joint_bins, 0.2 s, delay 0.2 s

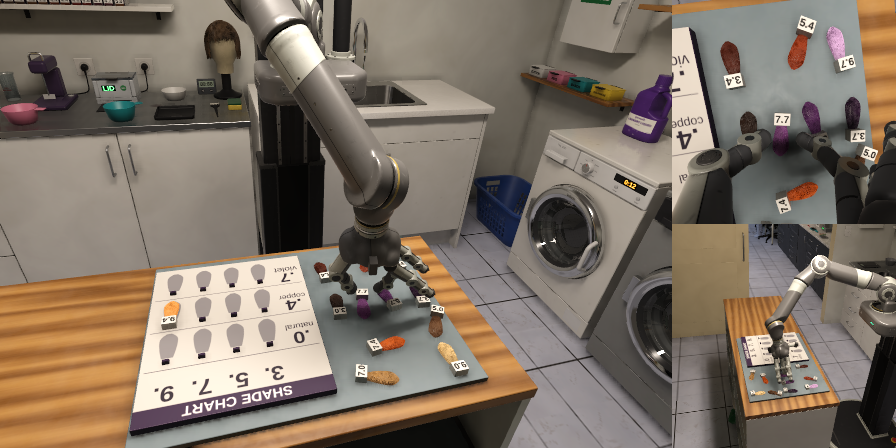R joints 25 72 40 82 -59 65 -70, 618 37 68, -23 9 -97, 22 98 5, 33, tips 0 -29 176, 30 125 157, 0 27 178, -30 125 157. Torso joints 968. Base. Camera 1218 -208 617, -81 24 -53, 26 97 4

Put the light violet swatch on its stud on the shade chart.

129 129 126 137 128 119 137 55 128 128 128 128 128 128 128 128 128 128 128 128 128 128 128 128
